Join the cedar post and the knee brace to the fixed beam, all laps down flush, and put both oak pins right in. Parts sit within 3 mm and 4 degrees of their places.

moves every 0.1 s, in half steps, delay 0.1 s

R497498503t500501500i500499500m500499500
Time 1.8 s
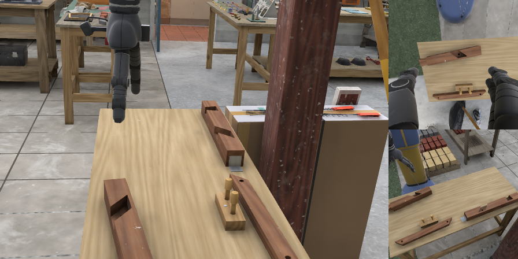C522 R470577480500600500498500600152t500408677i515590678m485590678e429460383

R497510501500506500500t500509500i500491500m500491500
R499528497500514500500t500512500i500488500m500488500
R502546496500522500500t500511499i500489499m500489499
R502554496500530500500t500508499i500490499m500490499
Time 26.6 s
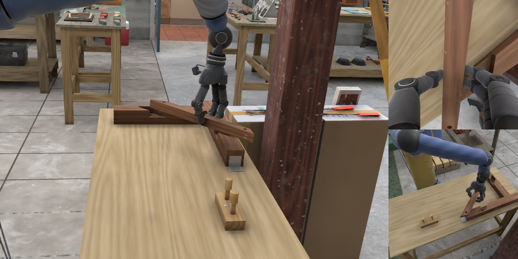C522 R521631604490599489565515575038t500470675i515530677m485530677e502504515

R464496609501490503500e465520613
R465500607e462526610
R465506602e460530605
R471522583e465538587
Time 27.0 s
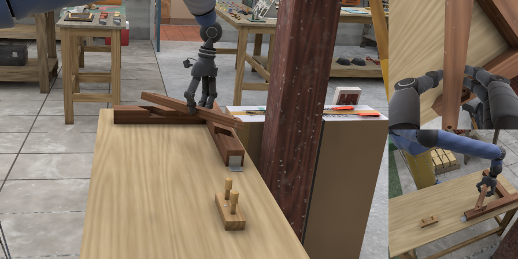C522 R513631630489599487559517579038t500470675i515530677m485530677e494507539

R478534560
R487534536
R492526518
R495512507
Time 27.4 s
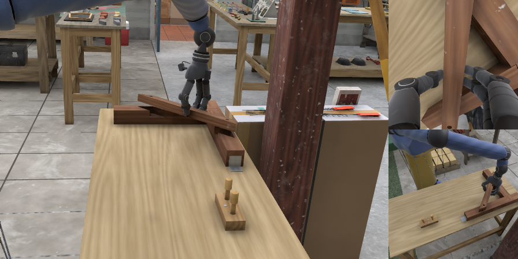C522 R509637641489599487559517579038t500470675i515530677m485530677e488514552

hold
hold
R498496499
hold
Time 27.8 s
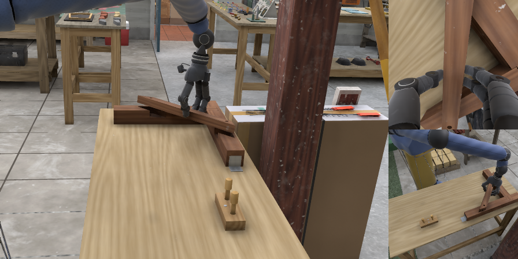C522 R509639642489599488559516579038t500470675i515530677m485530677e488515553

hold
R498498499
R496498498
R496498498
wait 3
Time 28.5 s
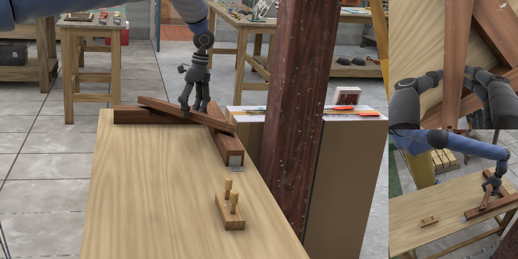C522 R509640641489599488559516579038t500470675i515530677m485530677e488515552

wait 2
R497500501
R498504499497498501500
R498510499
R497512501500500500500
R499506502
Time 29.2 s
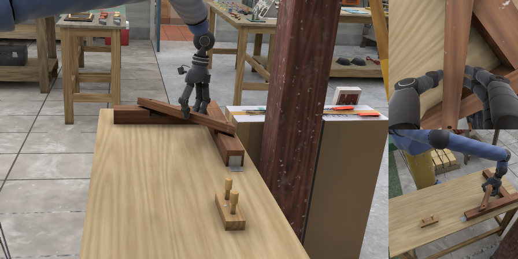C522 R509641641489598487558517579038t500470675i515530677m485530677e487517554

hold
R499496502
R498498504501500498500
R497500501507500494500
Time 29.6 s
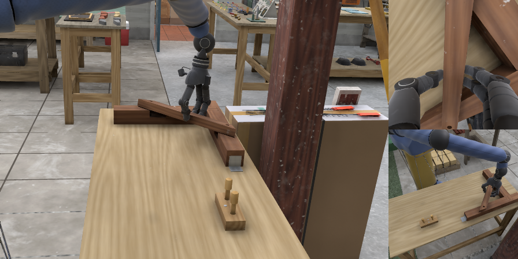C522 R509642641489599487559517579038t500470675i515530677m485530677e488518554

R495500496515500489500
R496500494519500486500
R493500495519500486500e528494445
R494504498512500492500
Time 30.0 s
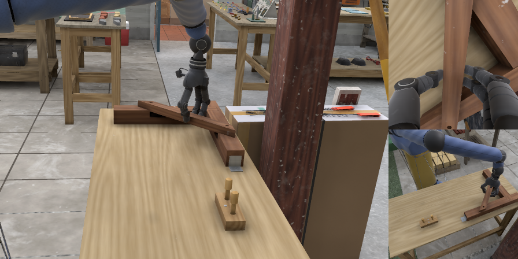C522 R509643641496600495559506580038t500470675i515530677m485529677e493517545

R494508499
R495514502
R497514501
R498512499
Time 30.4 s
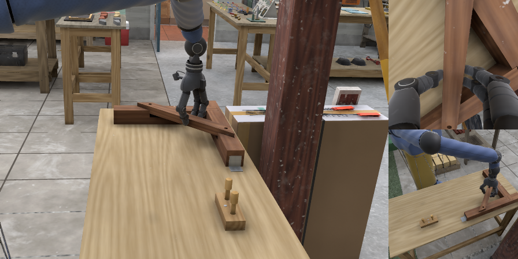C522 R508645641499600501559500581038t500470675i515530677m485530677e495517540

R498510499
R497508501
R497506501
hold
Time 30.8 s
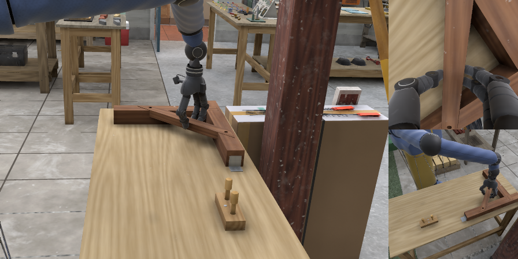C522 R509649641499600501559500580038t500470675i515530677m485530677e495519540

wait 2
Rt500516495i500488496m500488497
Rt500499500i500499500m500499500
Rt500498500i500501500m500501500
R497496501t500497500i500502500m500502500
R496490498t500497500i500503500m500503500
R496478498t500495500i500506500m500506500
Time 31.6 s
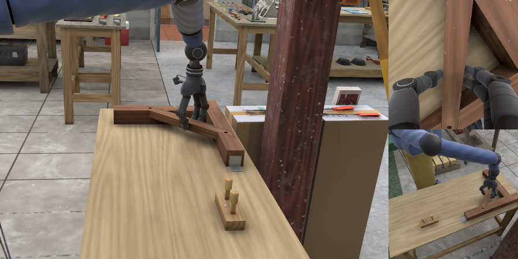C522 R509649641499600501559500581043t500466676i515532678m485532677e495519541

R497460501t500495500m500506500
R498444499t500496501e496470500
R500428485e498452484
R504422465
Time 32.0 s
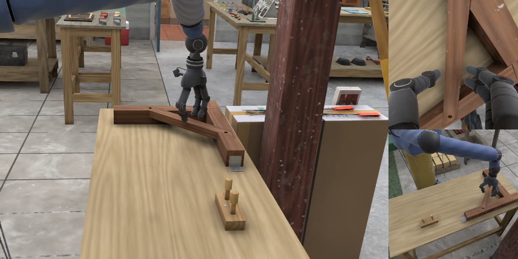C522 R509640640499600501559500581054t500461676i515538678m485538677e495515539

R511440433500502500500
R517470405
R519490390497504501500e528486405
R519496390497504501500e523488405
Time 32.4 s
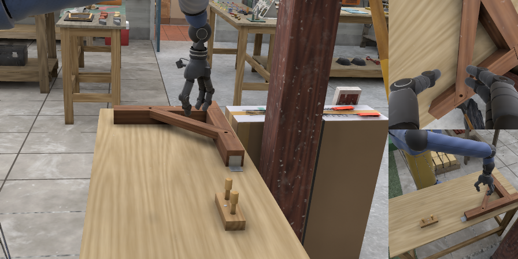C522 R512630624500600501560499580055t500461676i515538678m485538677e499506524

R518496392498504499500e521494405
R517498390498506499500e519498399
R517498390497506501500e515496400
R517498390497506501500e510498404
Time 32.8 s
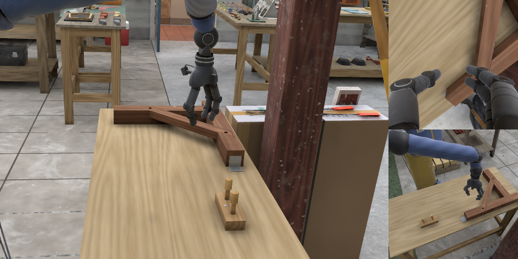C522 R516630604500600501563499578055t500461676i515538678m485538677e504503502

R518496392497506501500e507500403
R519498390498506499500e503500401
R519498390498506499500e499502400
R517496390e495502404
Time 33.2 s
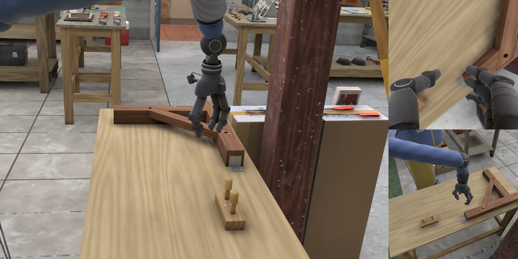C522 R521630577500600501567499575055t500461676i515538678m485538677e506502480

R519496390499504502500e492504403
R519498390499506502500e488504401
R517498390498506499500e484506404
R517496390498504499500e481506407
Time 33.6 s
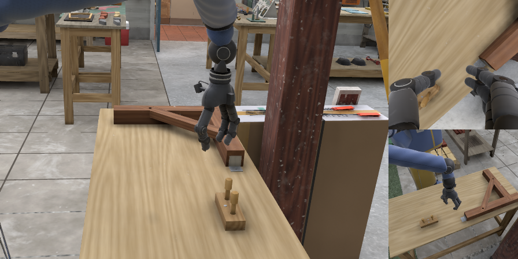C522 R525630556500600501569500573055t500461676i515538678m485538677e504502458

R519496390498504499500e477508405
R518498392498504499500e475510411
R515498400e475508422
R514496410
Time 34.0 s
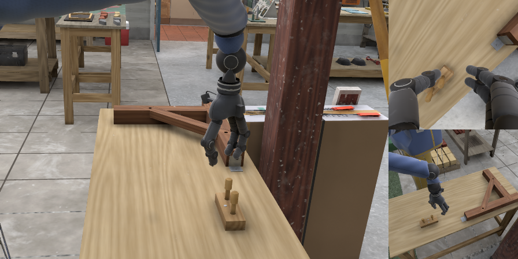C522 R530630533501600500571499570055t500461676i515538678m485538677e500503437

R510496430
R506498450
R503496477
hold
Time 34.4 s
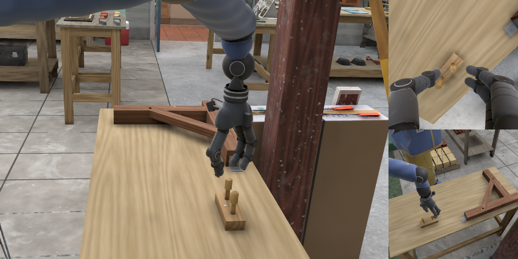C522 R533630516500600500571499570055t500461676i515538678m485538677e495504424

R497496501
hold
hold
hold
hold
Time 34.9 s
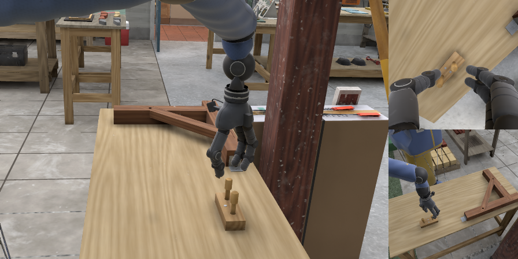C522 R533630516501600500571500570055t500461676i515538678m485538677e495504423

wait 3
R498496504
hold
R497496503
hold
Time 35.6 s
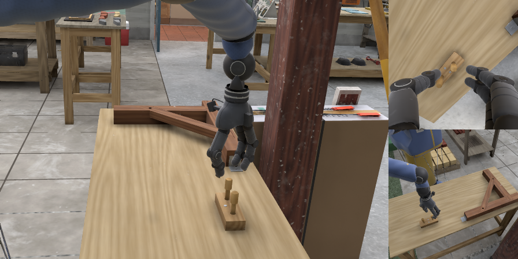C522 R533630516501600500571500570055t500461676i515538678m485538677e495504424

hold
R497512501t500504500i500496500m500497500
R496530500t500512500i500489500m500489500
R496540500499500502500t500512500i500489500e509520508
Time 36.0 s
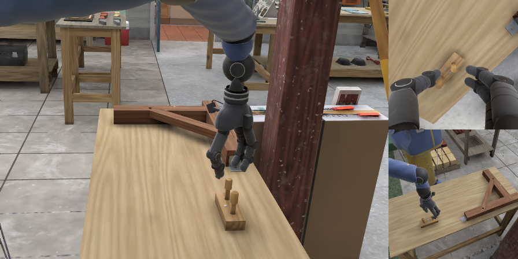C522 R533632517500600500571500570052t500463677i515536678m485537677e495505424

R496540500t500506500i500490500m500489500e509522508
R496534500t500504500i500496500m500496500e507526503
R494524499i500497500m500496500e504530495
R496510500t500504499m500499500
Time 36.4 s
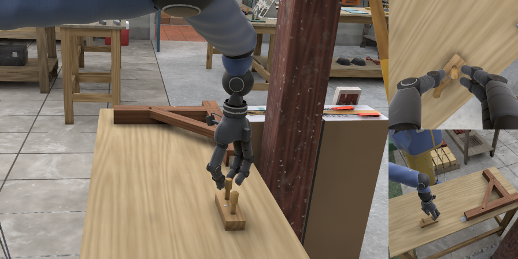C522 R533641516499600499571501570031t500473677i515526678m485526677e497509425

Rt500509497i500494498m500494498
Rt500502500i500499500m500499500
Rt500506499i500495499m500496499
Rt500500502i500499502m500500502
Rt500507501i500491501m500491501
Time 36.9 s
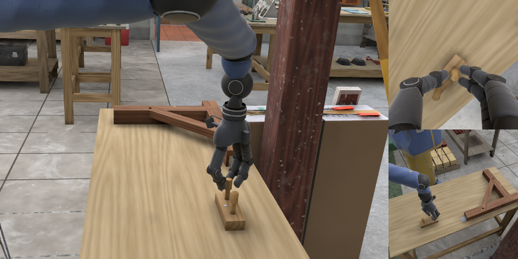C522 R533642516500600500571501570022t500478675i515522677m485523677e497511425

Rt500502501i500496501m500491501
Rt500504500i500495500m500495500
Rt500501500i500499500
Rt500509497i500493498m500495498
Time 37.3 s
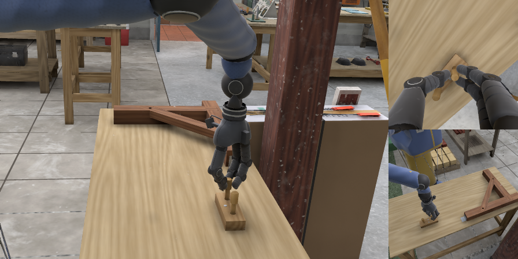C522 R533642516500600500571501570011t500483676i515516678m485515678e497511425

Rt500513495i500489496m500490496
Rt500513495
R497496501t500512495i500490496m500489496
R497486501m500488496
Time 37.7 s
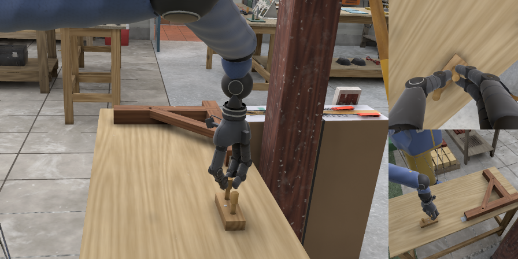C522 R533642516500600500571501570006t500486676i515513678m485515678e497511425

R497474501m500489496
R497466501t500511496i500492497
R497464501t500510496m500490496
R497454501
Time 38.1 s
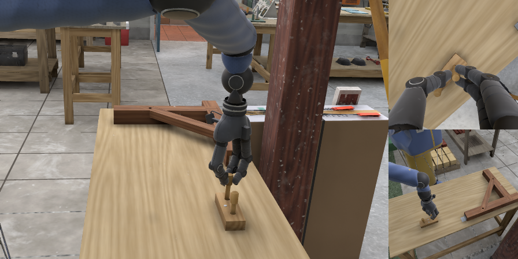C522 R533638516500600500571500570005t500486676i515513677m485515678e496509424

R497446501
R497444501t500509496i500493498m500491497e492476494
R497454501e494476499
R497472501e498492499
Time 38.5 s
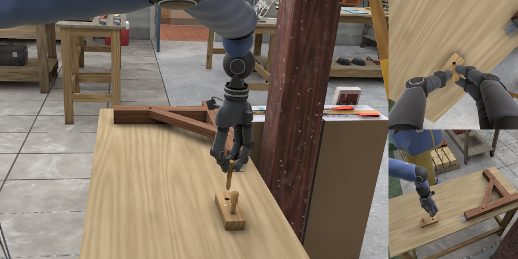C522 R533629516500600500571500570005t500486676i515513677m485515678e494505422

Re501504498
R497498501
Ri500494497
R496496505t500508497
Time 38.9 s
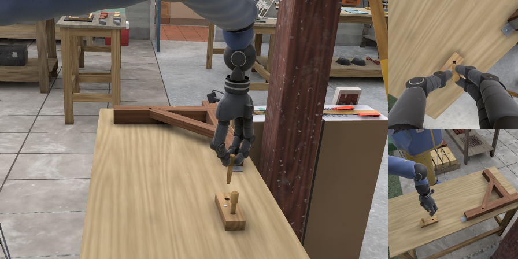C522 R533625516500600500571500570005t500486676i515513678m485515678e494504422

R498496521
R501498539
R502498562e523496553
R503496580e526494567
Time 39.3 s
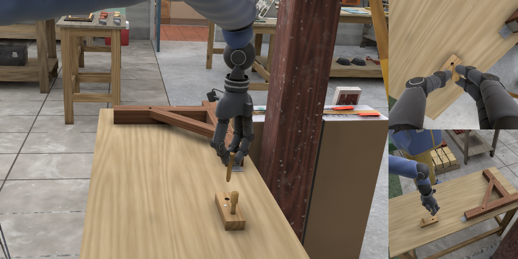C522 R533625520500600500571501570005t500486676i515513677m485515678e496503426

R503494595501500498500e528496577
R502496601e528500586
R503496604503500499500e526500587
R505496606503500497500e522502590
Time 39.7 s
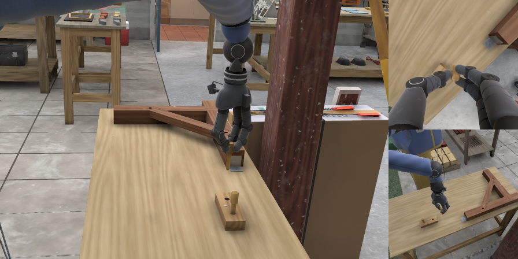C522 R534625539500600500571500570005t500486676i515513677m485515678e501502443

R505496606e520504591
R503496606e517506592
R503496604503500499500e513506591
R505496605503500497500
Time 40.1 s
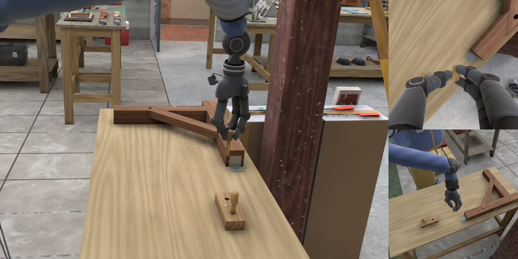C522 R535625562501600501571499570005t500486676i515513677m485515678e505501463

R505496606
R503496606
R503496606e500510596
R503496604503500497500e497510599
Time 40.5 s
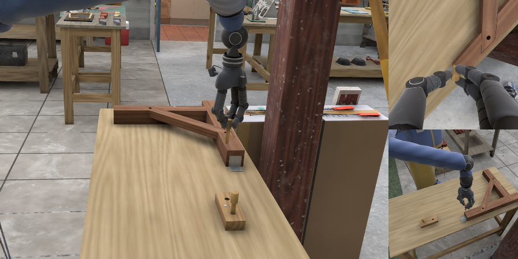C522 R536624584501600502571498570005t500486676i515513677m485515678e506503484

R504496602e494512595
R502498597e491516592
R502502586
R501506568
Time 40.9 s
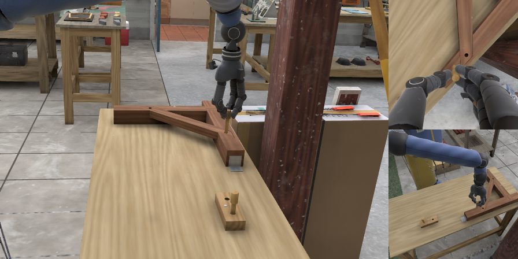C522 R537624606502600503571497570005t500486676i515513677m485515678e504504504

R500508546
R499508528
R499506513
hold
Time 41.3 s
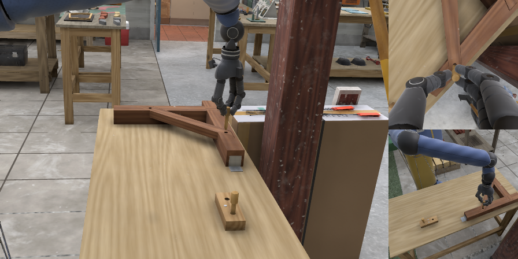C522 R538627617502600503571497570005t500486676i515513677m485515678e503507515

hold
hold
hold
hold
hold
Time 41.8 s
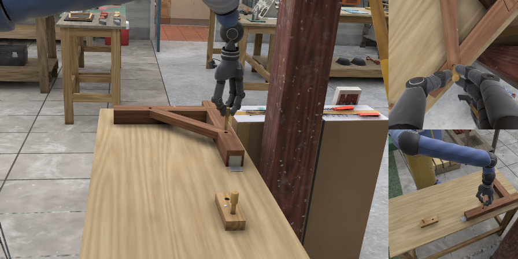C522 R538627617502600503571496570005t500486676i515513677m485515678e503508515

hold
hold
Rt500509496i500495498m500491496
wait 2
R498500499497500501500
R498502499496500500500t500510496i500493498m500490496
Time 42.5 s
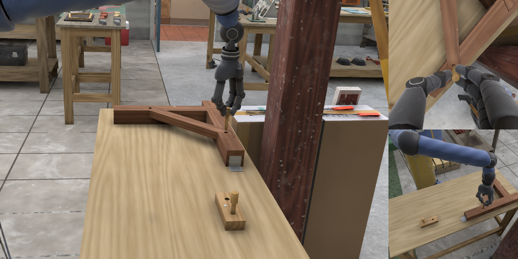C522 R538627617502600503571496570005t500486676i515513677m485515678e503508515

R497504501m500489496
R497504501
R498508499
R498512499
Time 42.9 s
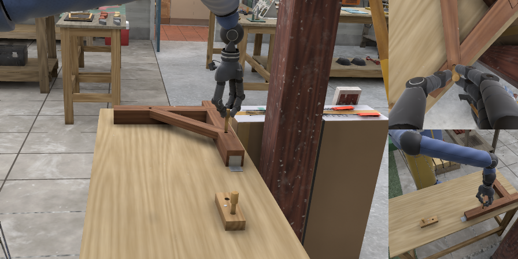C522 R538629617502600501571498570005t500486676i515513678m485515678e502508517

R498520499
R497524501t500509496i500494498m500491496
R497526501e500518515
R497526501i500495498
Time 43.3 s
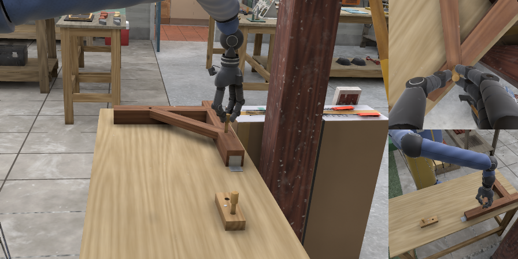C522 R538634617502600501571498570005t500486676i515513678m485515678e503511518

R497526501
R496526498
R498522499i500494498m500490496
R497518501
